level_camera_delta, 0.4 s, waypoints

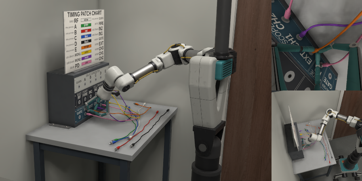R -225 636 1828, -44 85 30, -5 30 -95, 8, tips 0 -14 166, 7 7 165, -5 7 165. Base. Camera 656, 1 26 97, 100 -2 0

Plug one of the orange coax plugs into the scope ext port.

R514488488495507498519t500494502i509502502m486503502 B500500500
